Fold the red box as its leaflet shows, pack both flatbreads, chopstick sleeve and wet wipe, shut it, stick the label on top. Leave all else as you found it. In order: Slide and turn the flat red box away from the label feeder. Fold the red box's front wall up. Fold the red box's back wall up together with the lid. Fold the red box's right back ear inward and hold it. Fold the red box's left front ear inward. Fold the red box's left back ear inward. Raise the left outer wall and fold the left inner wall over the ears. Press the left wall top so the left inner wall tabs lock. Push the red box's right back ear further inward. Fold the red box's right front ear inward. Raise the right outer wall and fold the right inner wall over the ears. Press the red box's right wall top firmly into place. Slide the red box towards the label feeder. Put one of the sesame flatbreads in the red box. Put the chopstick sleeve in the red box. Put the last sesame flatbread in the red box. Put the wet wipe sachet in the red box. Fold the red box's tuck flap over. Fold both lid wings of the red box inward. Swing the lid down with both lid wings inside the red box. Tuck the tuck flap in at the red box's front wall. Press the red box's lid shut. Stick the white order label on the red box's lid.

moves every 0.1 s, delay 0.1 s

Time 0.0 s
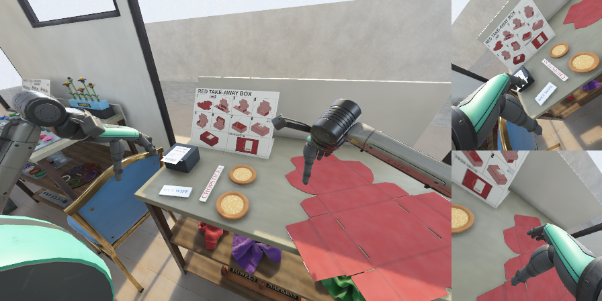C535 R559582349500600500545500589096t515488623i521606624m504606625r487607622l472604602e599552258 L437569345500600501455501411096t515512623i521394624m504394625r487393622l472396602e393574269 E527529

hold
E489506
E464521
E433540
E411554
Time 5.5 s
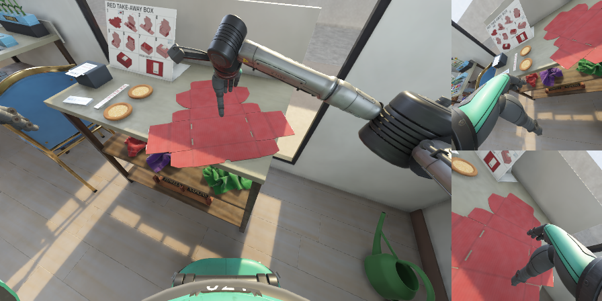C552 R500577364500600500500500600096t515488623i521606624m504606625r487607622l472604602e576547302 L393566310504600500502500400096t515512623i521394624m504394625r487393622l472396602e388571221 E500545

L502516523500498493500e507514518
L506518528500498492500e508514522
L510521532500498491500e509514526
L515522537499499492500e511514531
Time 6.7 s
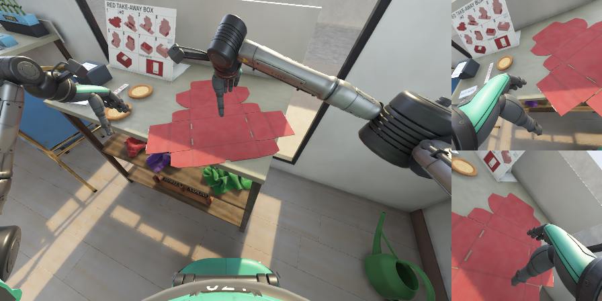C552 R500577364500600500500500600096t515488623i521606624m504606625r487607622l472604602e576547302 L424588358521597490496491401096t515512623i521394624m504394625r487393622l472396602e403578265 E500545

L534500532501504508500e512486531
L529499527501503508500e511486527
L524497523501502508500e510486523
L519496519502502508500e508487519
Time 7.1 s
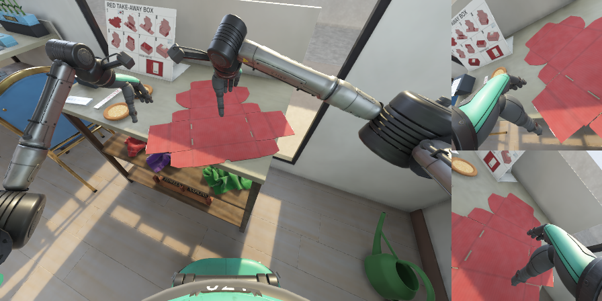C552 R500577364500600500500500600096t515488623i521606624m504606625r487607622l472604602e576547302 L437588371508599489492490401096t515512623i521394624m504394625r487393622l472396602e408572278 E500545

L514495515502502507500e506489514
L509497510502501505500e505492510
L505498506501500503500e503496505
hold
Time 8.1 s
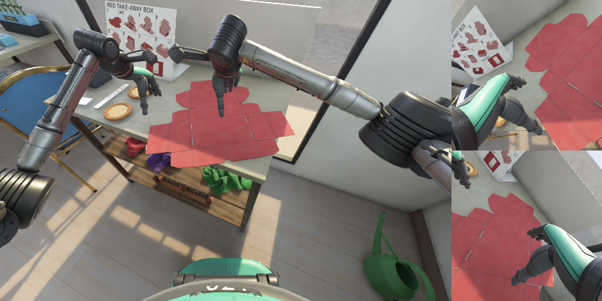C552 R499577364499600500500500600096t515488623i521606624m504606625r487607622l472604602e576547302 L441586376499600491491491401096t515512623i521394624m504394625r487393622l472396602e410568283 E500545

R494503498496500506500
R490505497495501510500
R487505496493502514500e502507498
R483505495490502518500e503508497
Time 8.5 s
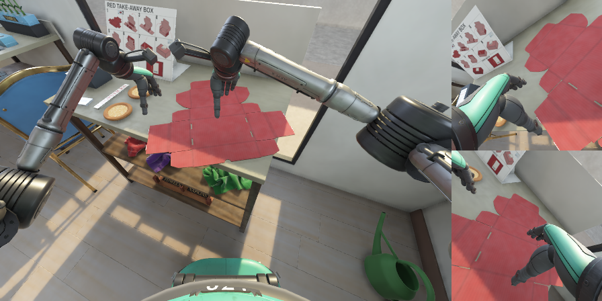C552 R495579363485599492501508600096t515488623i521606624m504606625r487607622l472604602e576549301 L441586376499600491491491401096t515512623i521394624m504394625r487393622l472396602e411568283 E500545

R480503495488503522500e503511496
R478501495486505526500e503514495
R477497496484507530500e504515494
R478491498482509534500e504517492
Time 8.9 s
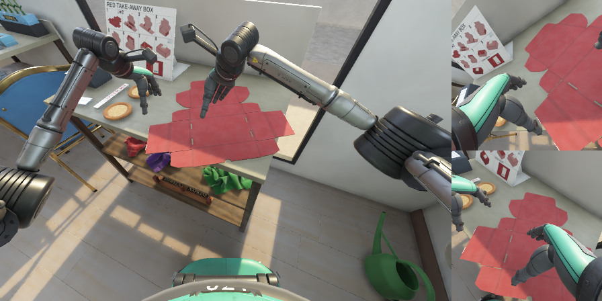C552 R484579360449582476501529596096t515488623i521606624m504606625r487607622l472604602e577554299 L441586376499600491491491401096t515512623i521394624m504394625r487393622l472396602e411568283 E500545

R480484502480512538500e504519491
R486478508478514541500e504520490
R494472516475517543500e504521489
R506468526473520546500e504522488
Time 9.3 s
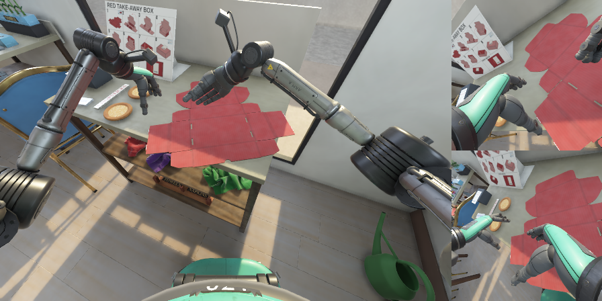C552 R476568363409529472493558581096t515488623i521606624m504606625r487607622l472604602e578563295 L441586376499600491491491401096t515512623i521394624m504394625r487393622l472396602e411568283 E500545

R520467537471524549500e504523486
R536468547468527552500e503523485
R547471554466529554500e499522486
R548478554466529553500e493519489
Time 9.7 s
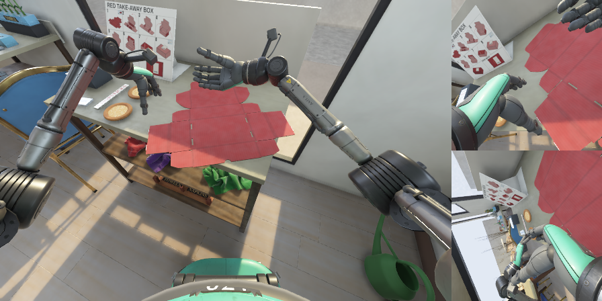C552 R490551384414452514467576556096t515488623i521606624m504606625r487607622l472604602e579572289 L441586376499600491491491401096t515512623i521394624m504394625r487393622l472396602e410568283 E500545

R539484548468526551500e486514494
R526488539470523549500e480510498
R517493531471520548500e476507501
R514501525473519548500e475504502
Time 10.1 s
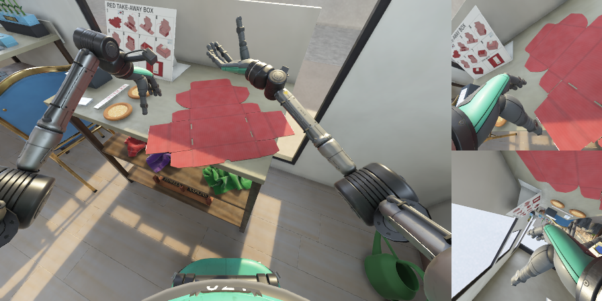C552 R506545405476428565431560541096t515488623i521606624m504606625r487607622l472604602e572577288 L441586376499600491491491401096t515512623i521394624m504394625r487393622l472396602e411568283 E500545

R514510520473519549500e475502503
R516521515472519549500e476501503
R519532510471520549500e479499503
R521540505471521548500e482496503
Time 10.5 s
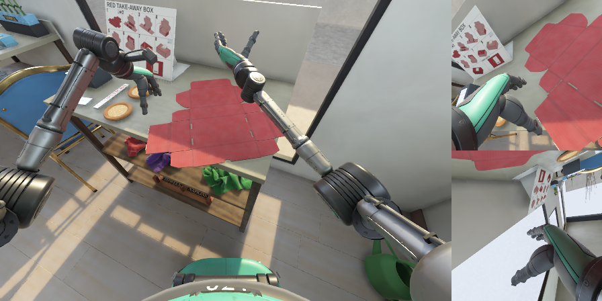C552 R516556413540468586414519547096t515488623i521606624m504606625r487607622l472604602e562577289 L441586376499600491491491401096t515512623i521394624m504394625r487393622l472396602e411568283 E500545

R522548498470523547500e487494505
R523553493469524545500e493492506
R525550490469522539500e501489508
R529538491473518532500e509487509
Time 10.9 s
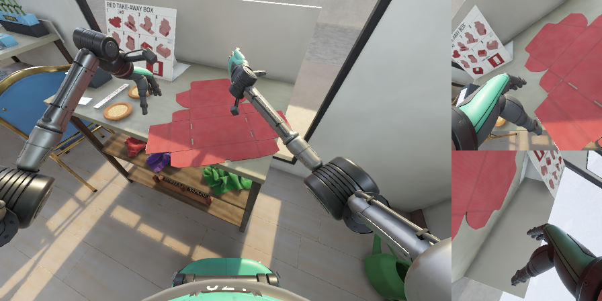C552 R528581410565540565431494572096t515488623i521606624m504606625r487607622l472604602e559574291 L441586376499600491491491401096t515512623i521394624m504394625r487393622l472396602e411568283 E500545

R532527492477514526500e516486509
R531518493480511522500e519485508
R528511493482509521500e519485508
R524507491483507520500e519486506
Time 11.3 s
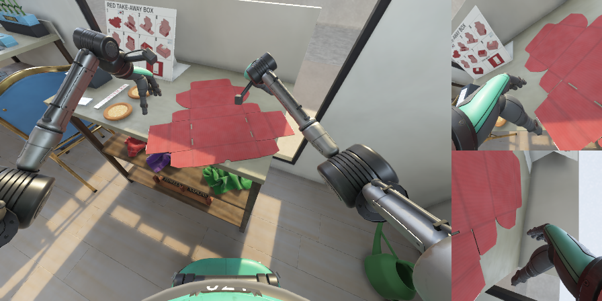C552 R540592406553577535447497585096t515488623i521606624m504606625r487607622l472604602e566568295 L441586376499600491491491401096t515512623i521394624m504394625r487393622l472396602e410568283 E500545

R520502490484506519500e518486505
R518498490486506518500e517486505
R515496489487506517500e515487503
R511493489488504515500e514488503
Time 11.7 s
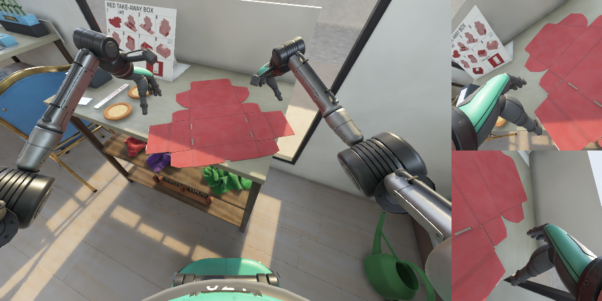C552 R547593400532594512455503589096t515488623i521606624m504606625r487607622l472604602e574563296 L441586376499600491491491401096t515512623i521394624m504394625r487393622l472396602e410568283 E500545

R509491490490503514500e512489502
R507491491491503513500e511491501
R506489492493503511500e510491501
R505492492494502509500e508493500
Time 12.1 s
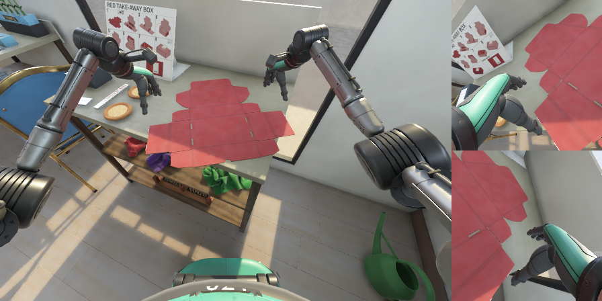C552 R550589396513599498458507590096t515488623i521606624m504606625r487607622l472604602e579558297 L441586376499600491491491401096t515512623i521394624m504394625r487393622l472396602e411568283 E500545

R504491494495501508500e506493500
R503493496496501506500e504495501
R502496497498500504500e503498500
R501497498499500502500e502499500
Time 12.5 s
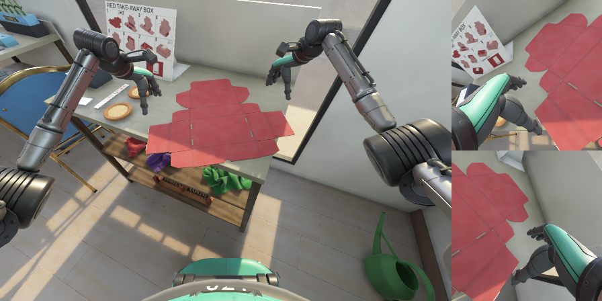C552 R551586394504600493458508590096t515488623i521606624m504606625r487607622l472604602e581556297 L441586376499600491491491401096t515512623i521394624m504394625r487393622l472396602e411568283 E500545

R500498499
hold
hold
R500512500t500503501i500497501m500497500r500497500l500498501 L500512500t500497501i500503501m500503500r500503500l500502501
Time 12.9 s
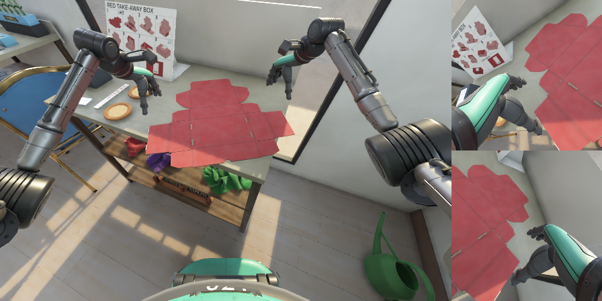C552 R551586393503600492458509591096t515488623i521606624m504606625r487607622l472604602e581556297 L441586376499600491491491401096t515512623i521394624m504394625r487393622l472396602e411568283 E500545

R500525499t500508501i500492501m500491500r500491500l500494503 L499525500t500492501i500508501m500509500r500509500l500506503
R500532499t500512501i500489501m500488500r500488500l500492504 L499531500t500488501i500511501m500512500r500512500l500508504
R499530500t500506500i500495500m500495500r500495500 L499530500t500488500i500512500m500512500r500512500
R499530499t500504500i500496500m500495500r500495500l501496502 L499530500501500500500t500497500i500501500m500501500r500506500l501505502
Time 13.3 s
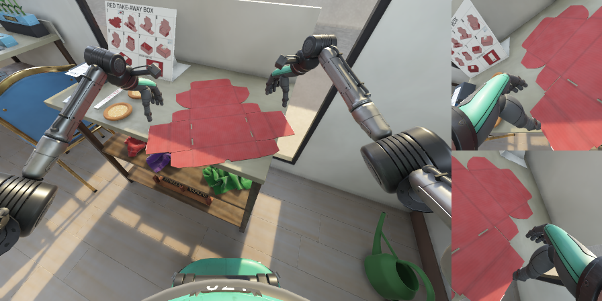C552 R551598393504600492458509590082t515499624i521595626m504596625r488596622l472597606e581561295 L440598376499600491491491401078t515500624i521407626m504406625r488406622l472403606e411572280 E500545

R500527499t500504501m500498500 L499528500t500488501i500506501m500504500r500506500l501507503
R500517499t500515501i500492501m500495500l500498501 L499517500t500497500i500502500r500502500
Rt500501500i500501500m500499500 Lt500497500m500505500r500503500
R500500500t500508500i500496500m500497500 Li500501499m500504500
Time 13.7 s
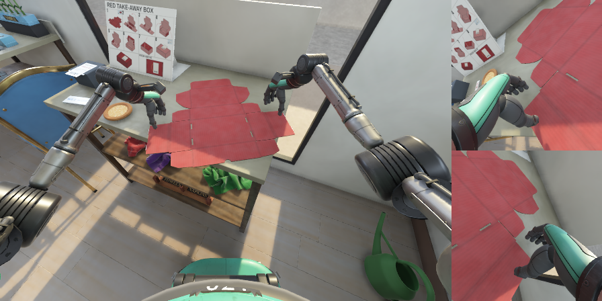C552 R550606393503600492458509590069t515508625i521590626m504592625r488593622l472594607e580564294 L440606376499600492491492401068t515494625i521410626m504410625r488411622l473410609e411575278 E500545

Rt500494499i500502499m500501500 Lt500496500i500501500m500502500
Rm500501500 Lt501480498i500509500m500505499
Rm500501500 L500500500t500498500i500503500m500502500
Lt500507500i500499500m500499501
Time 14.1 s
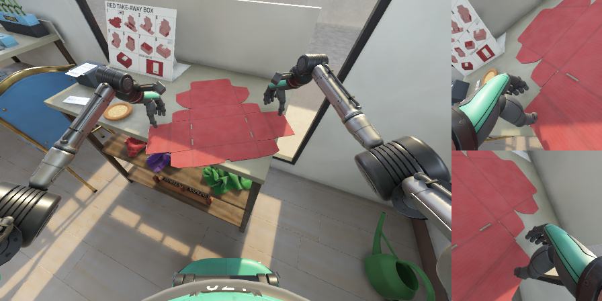C552 R551606393504600492458509590075t515503624i521592625m504592625r488593622l472594608e580564294 L440606376499600492491492401052t516482624i521416626m504415625r488412622l473410609e411575278 E500545

R500498500 Lm500498501
Rt500499500 Lm500499500
hold
hold
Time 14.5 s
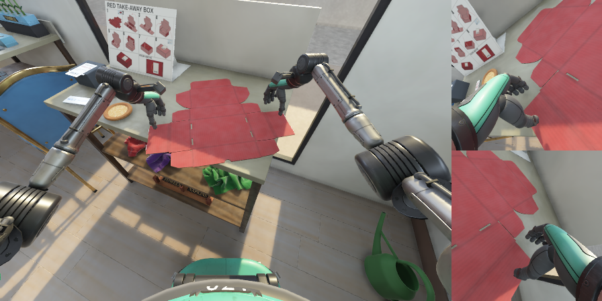C552 R551605393504600492458509590076t515501624i521592625m504592625r488593622l472594608e580564294 L440606376499600492491492401065t515493625i521413626m504413626r488412622l473410609e411575278 E500545

R500511499 L503510499
R500521498 L506518498500501500500
R496518492 L511515494
R492507488 L514506491
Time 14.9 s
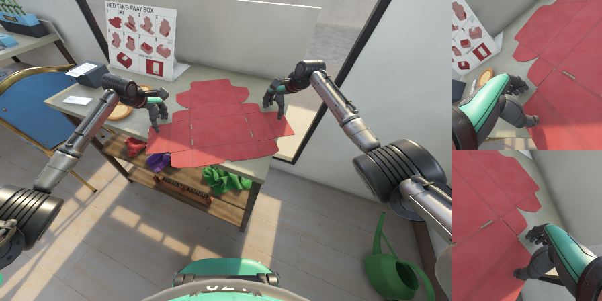C552 R550611391503600492458509590076t515501624i521592625m504592625r488593622l472594608e580566293 L443611375499600492490492401066t515494625i521413626m504413625r488412622l473410609e412577276 E500545

R494501490 L510502493
hold
hold
hold
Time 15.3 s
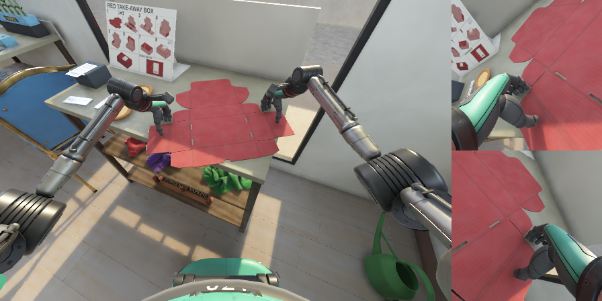C552 R548612389503600493458508591076t515501624i521592625m504592625r488593622l472594608e581568291 L445611374499600492490492401066t515494625i521413626m504413625r488412622l473410609e412578276 E500545

B499502497
Lm500499500 B495508488
L500501499i501500499 B490517476
R499500498 B485526464
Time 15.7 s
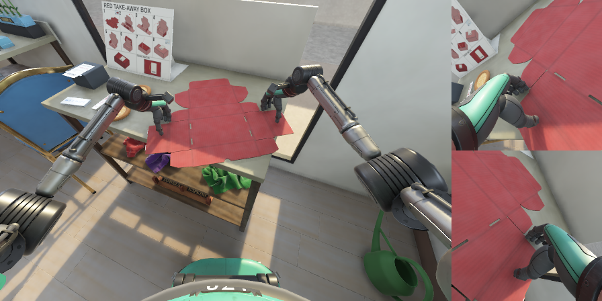C552 R548612389503600493458508591077t515501624i521593625m504595625r488593622l472594608e580568291 L445611374499600492490492401066t515494625i520413625m504413625r488412622l473410609e411578275 E500545

Rm499497501 B481534454
R499500498499500499500 B479539446
Rm500497500 B478542442
Rm500497500 Li500500501 B477543441
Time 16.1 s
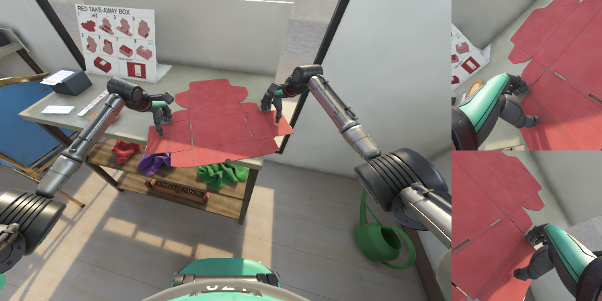C552 R548611389504600492458509590077t515501624i521593625m504592625r488593622l472594608e581568292 L445611374499600492490492401066t515494625i521413625m504413625r488412622l473410609e412578276 E500545

B477542442
Rm500501500 Lm501499501 B479539446
B482534453
B485527462
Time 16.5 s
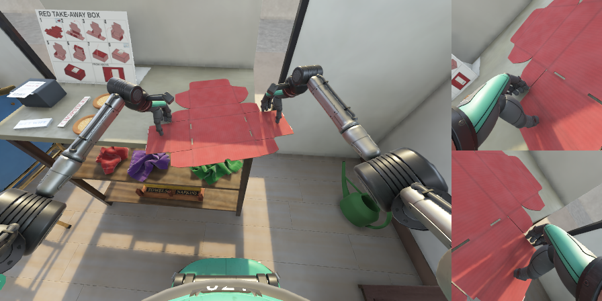C552 R549611389504600492458509590076t515501624i521593625m504592625r488593622l472594608e582568292 L445611374499600492490492401066t515494625i521413626m504412625r488412622l473410609e412578276 E500545

B489518473
B494509486
hold
hold
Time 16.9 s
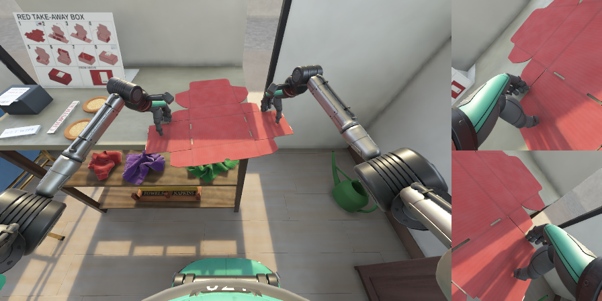C552 R548611389504600492458509590076t515501624i521593625m504592625r488593622l472594608e581568292 L445611374499600492490492401066t515494625i521413626m504413625r488412622l473410609e412578276 E500545

hold
R499500500 Li500499499
Lm500498500
Li500499500
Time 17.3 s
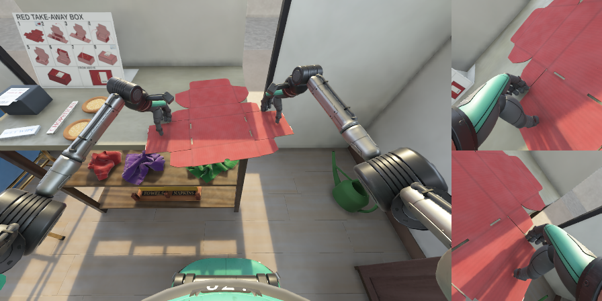C552 R548612389504600492458509590076t515501624i521592625m504592625r488593622l472594608e581568291 L445611374499600492490492401066t515494625i521413625m504413625r488412622l473410609e412578276 E500545

hold
hold
R501501495500502500500 L501501500499501500500
R503502489500503500500 L502502500499502500500
R506502483500504500500 L504502499499504500500
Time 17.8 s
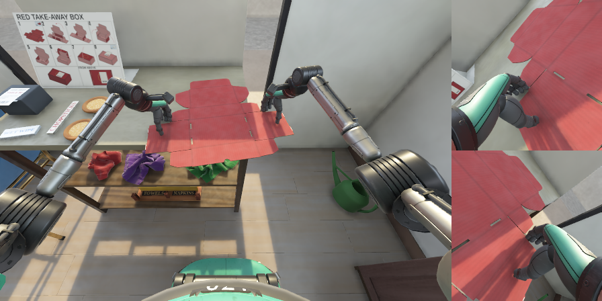C552 R549612387504600492461509591076t515501624i521593625m504592625r488593622l472594608e583570289 L445611374499600492489492401066t515494625i521413625m504413625r488412622l473410609e412578276 E500545

R508500480500505500500 L506502497499505500500
R508500478500505500500 L508502497499506500500i500501500
R508500478499505500500 L508502496499506500500m500499501
R507500478499505500500 L508502496499506500500
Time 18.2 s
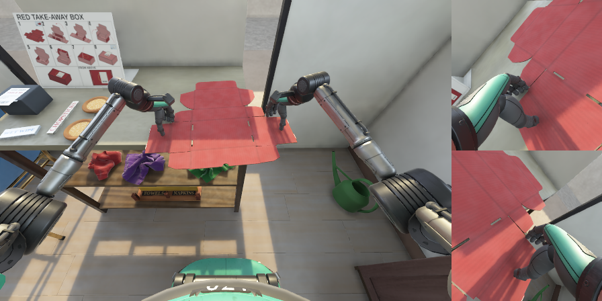C552 R552612378503600492468508594076t515501624i521593625m504592625r488593622l472594608e590575282 L448611373498600492481492402066t515494625i521413625m504412625r488412622l473410609e412578276 E500545

R507500479499505500500 L507502497499506500500
R505500484500504500500 L506502497
R503501490 L505502498499503499500i501500500
R501501496499501500500 Lm501500501
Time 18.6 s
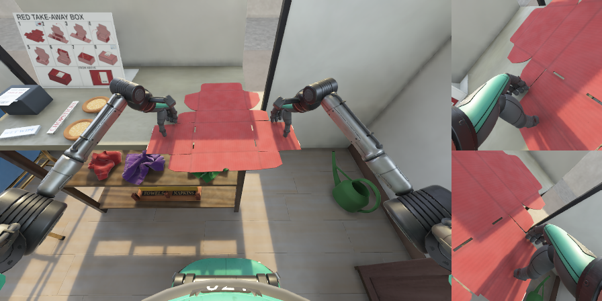C552 R555612371503600492473508596076t515501624i521593625m504592625r488593622l472594608e595577276 L450611372498600492476492403066t515494625i521413625m503412625r488412622l473410609e412578276 E500545

R500498498500501501500 L502500500500502500500t500502500i501498501m501498501r500498500l500498499
R496483493503502501500 L508489500500508500500i501497500
R491471485508504502500 L516477499501515499500m501497500
R479476470514507505500 L527479497502522499500i502496500l499497499
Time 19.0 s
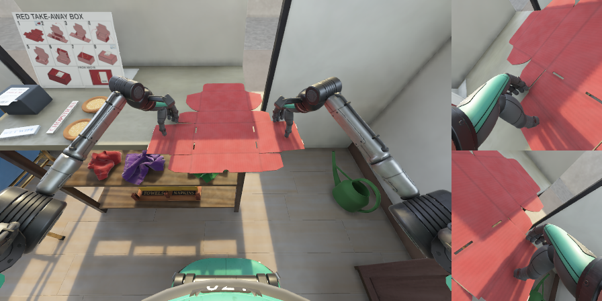C552 R553606368501600498477502597076t515501624i520592625m504592625r488593622l472594608e598578272 L454607371498600493465493407069t515495625i521411626m504410626r488410622l473412609e413576277 E500545

R472491456518509506500 L531490493503526499500i500499500m500500499
R467498450520510506500 L535497492503528499500
R465499450520511507500 L535498492503528499500
R465500451520511507500 L535499493503527499500
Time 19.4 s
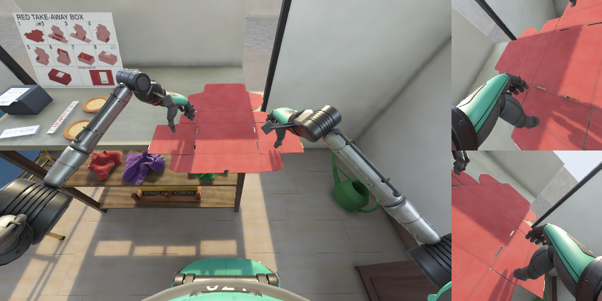C552 R540603349493596527494473596076t515501624i521592625m504592625r488593622l472594608e601587253 L468604369496600499431497428070t515496625i521410626m504410625r488410622l473411609e416576281 E500545

R465500451520510507500 L534499492503527498500
R465500451521511507500e478521446 L534498492503528498500
R467504453520511507500 L535498492503528499500
R475521467514507505500 L535499493503527499500
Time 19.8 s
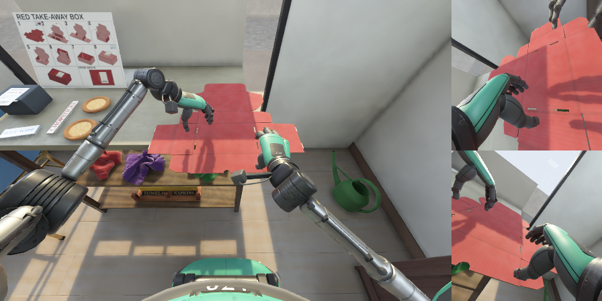C552 R526603330491583555513446583076t515501624i521592625m504592625r488593622l472594608e592596230 L483604366499600504408500462070t515496625i521410626m504410625r488410622l473411609e423575285 E500545

R485537483507503502500 L534501493503527499500
R493531494 L530511494503524499500
L524521495502519499500
L513520497501510499500
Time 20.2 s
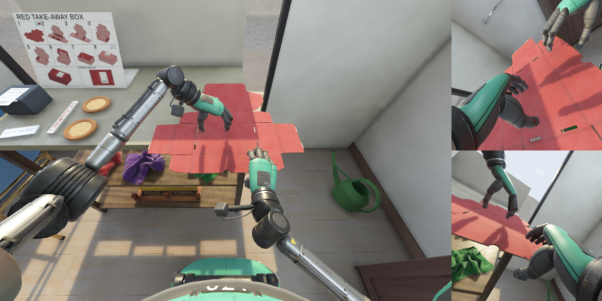C552 R522613326491579561516441579076t515501624i521592625m504592625r488593622l472594608e589597222 L496608363502600508400502497070t515496625i521410626m504410625r488410622l473411609e431574289 E500545

L504514499
L499511500
L499511500500500500500
L499512500
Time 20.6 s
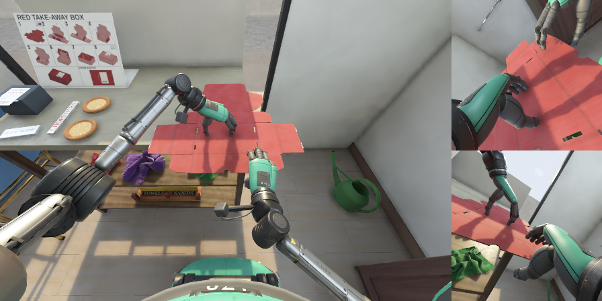C552 R522613326491579561516441579076t515501624i521592625m504592625r488593622l472594608e589597223 L498611363502600509400502500072t515497624i521410626m504410625r488410622l473411609e433574290 E500545

hold
R499501502 Lt500497500
hold
hold
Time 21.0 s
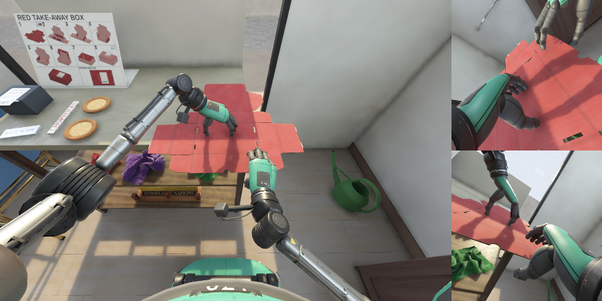C552 R522613326491579561516441579076t515501624i521592625m504592625r488593622l472594608e589597223 L498611363501600509400501500072t515498624i521410625m504410625r488410622l473411609e433574290 E500545

Lt500496501i500501500
R500500502
R501501503
Lt500495501
hold
Li499502500
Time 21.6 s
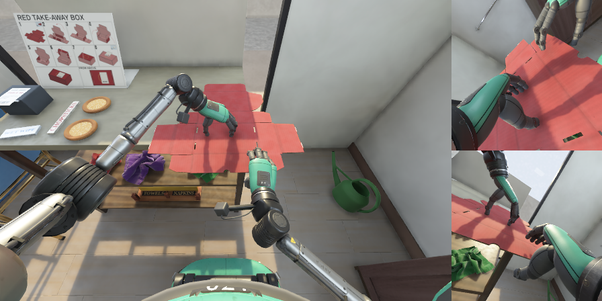C552 R522613326491579561516441579076t515501624i521592625m504592625r488593622l472594608e589597223 L498611363501600509400501500072t515497625i521410625m504410625r488410622l473411609e433574290 E500545

Lm500501500
R500500507e500501506 L497512501t500491500i500504500m500502500
R502499517e499502513 L497513501t501486500i500506500m500503500
R503498524e497503516 L497514501t501487500m500503500
R503498526500501500500e496503517 Lt500489500i500504500m500501500
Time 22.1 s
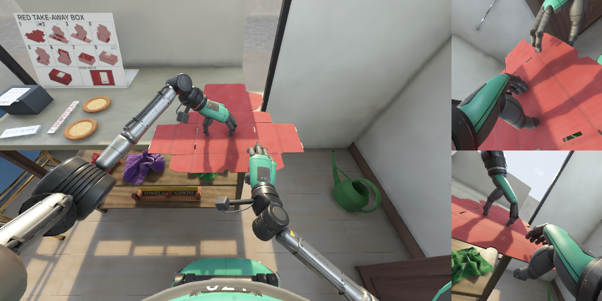C552 R523613332491579561516441579076t515501624i521592625m504592625r488593622l472594608e588598227 L498611364501600509400501500068t515496624i521413625m504413625r488410622l473410609e433574291 E500545

R503492520499501500500 Lt500493500i500502500
R502481510498500501500 Lt500495500i500501500m500499500
R501473507496500501500t501505501 Lt500496501i501500501
R500471511495500501500t501506501 Lt500496501i501499501m500499500
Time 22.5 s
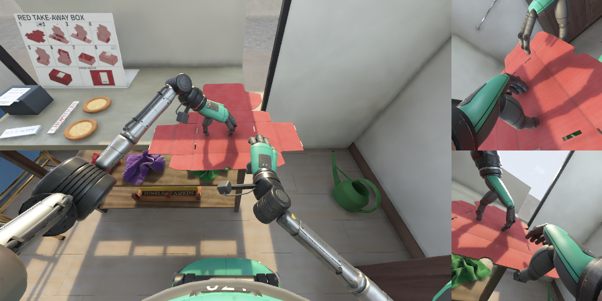C552 R523606337491581558517444581080t514497624i521592625m504592625r488593622l472594608e587599233 L498611364501600510400501499068t515497624i520414625m504413625r488410622l473410609e433574291 E500545

R500473517495500501500t501507501 Li501498500m500499500
R500476522495500501500t501508501 Lt500497500
R500481526495500501500 Lm500499500
R501487529495501501500t501508501e491498531 Li501498500
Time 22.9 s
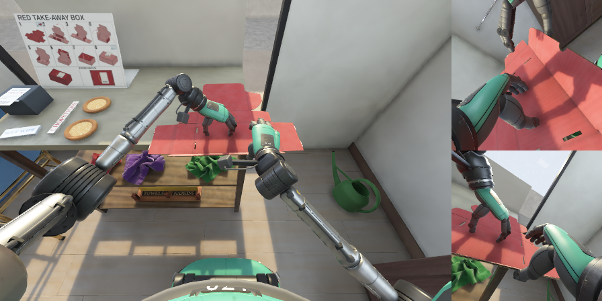C552 R523597344489585552517450585079t515498624i521592625m504592625r488593622l472594608e583599244 L498611364501600510400501499069t515497624i520414625m504412625r488410622l473410609e433574290 E500545

R501493531495501501500
R501499532496500501500t501510501
R501505532497500501500 Lt500498501
R501511530498500500500t501511501
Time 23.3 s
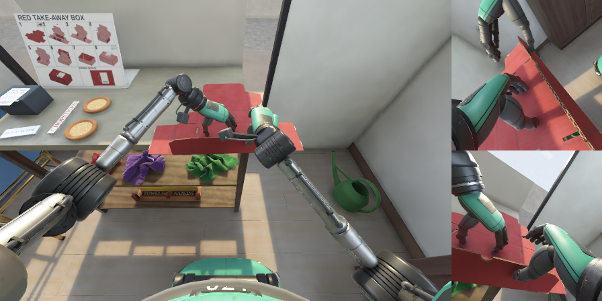C552 R523596356488588547518456588079t515498624i521592625m504592625r488593622l472594608e579598255 L498612364501600510400501499069t515497624i520414625m504411625r488410622l473410609e433574291 E500545

R501513525498500500500t501512501 Li501498500
R502512517
R502508511t500513501
R501505506500501500500
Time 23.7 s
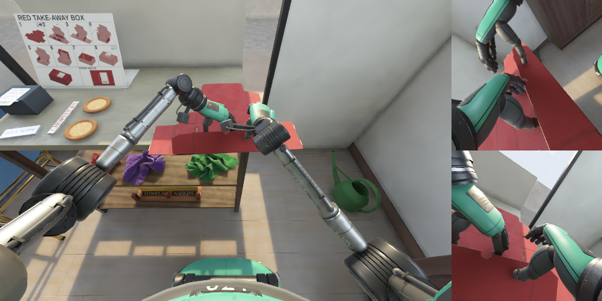C552 R523599363488589545518458589078t517499624i521592625m504592625r488593622l472594608e578597259 L498612364501600510400501499070t513498624i520412625m504411625r488410622l473410609e433574291 E500545

R500500499501501500500t499513501
R500492489502500500500t499512501
R500484482503500499500t499511501
R501481480503500499500t499508500e507501492
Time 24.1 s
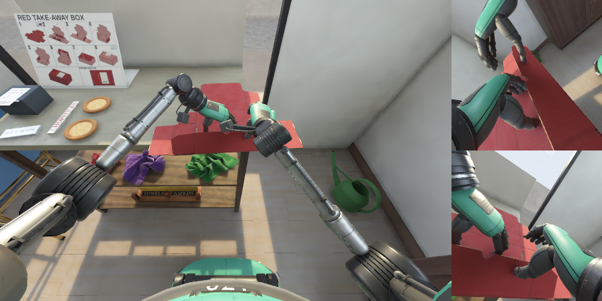C552 R523595358488588546518456588071t515506625i521592625m504592625r488593622l472594608e578598256 L498611364501600510400501500071t513498624i521412625m504411625r488410622l473410609e433574290 E500545

R500481479502500499500t500505500e507500492
R500481478502500499500t500502500e505501492
R509487492496499504500t500499500e507498499 L497514499502500498500
R525497518486496511500t500494499 L497514497508500499500
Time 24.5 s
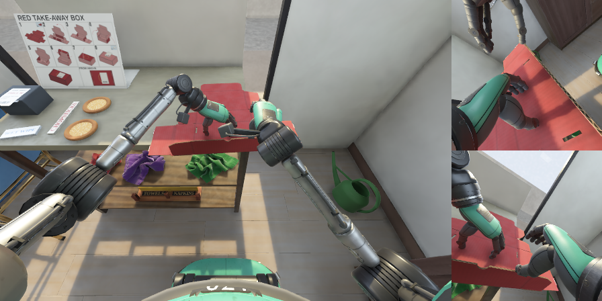C552 R525587350486587547518456588068t515510625i521592625m504592625r488593622l472594608e581598254 L498611364501599511400501500071t513498624i521412625m504411625r488410622l473410609e433575290 E500545

R538500538480494516500t500492499 L498515496512500499500
R543502544477494519500 L498515496513500499500
R543502544477494520500 L498516496513500499500
R543503544477494519500 L498516496513500500500
